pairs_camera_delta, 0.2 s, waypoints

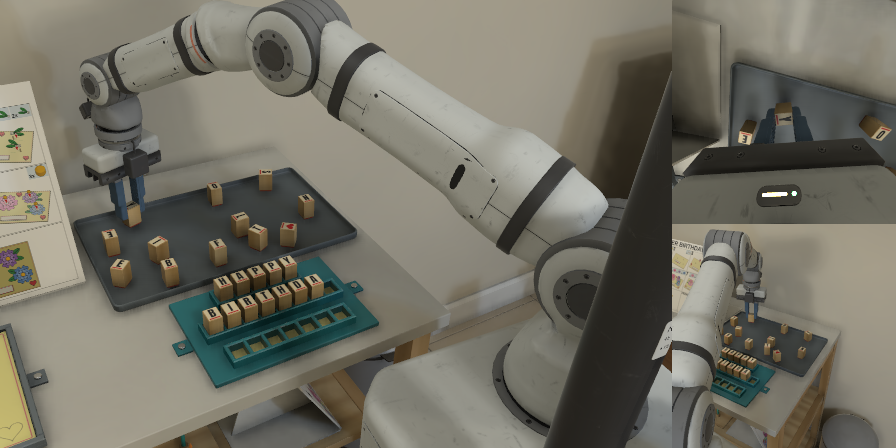R -337 -27 1120, -4 83 56, 63 -41 66, 23. Base. Camera 670, 5 -82 -57

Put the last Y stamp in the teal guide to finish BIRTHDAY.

position x=+2 y=-19 z=-14 rotation rx=+0.1 ry=-2.3 rz=-1.6 grip=-9 | base forward=+0 left=+0 turn_left=+0.0
